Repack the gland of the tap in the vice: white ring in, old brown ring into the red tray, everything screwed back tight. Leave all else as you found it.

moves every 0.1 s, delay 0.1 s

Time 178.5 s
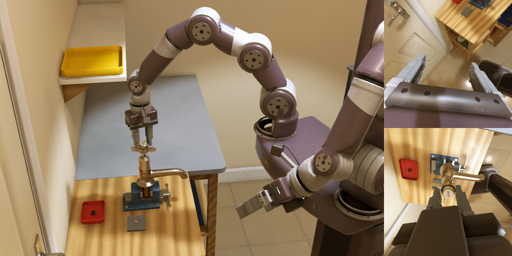C532 R456716571500600500585500553033e505610562 L533686457438575524569536563094e600587466

R501499500500449500500
R501499500500449500500
R501499500500449500500
R502499500500449500500
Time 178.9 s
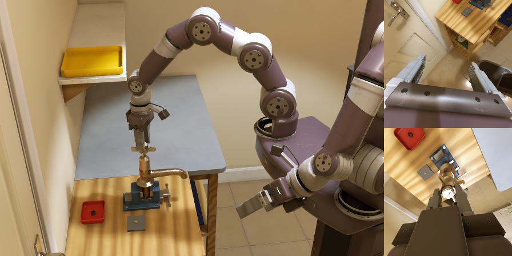C532 R456716571500600500522500598033e505610562 L533686457438575524569536563094e600587466

R502499500500449500500
R501499499500448500500
R501499499501448500500
R501499500501449500500
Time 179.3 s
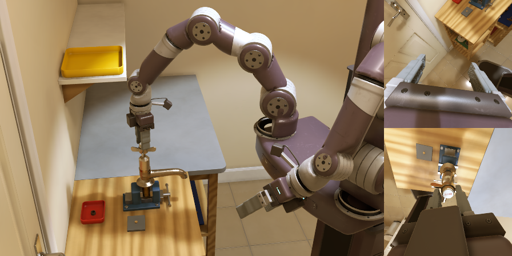C532 R456716571500600500447500585033e506610562 L533686457438575524569536563094e600587466

R501498500500449500500
R501498500500449500500
R501499500500449500500
R501499500500449500500
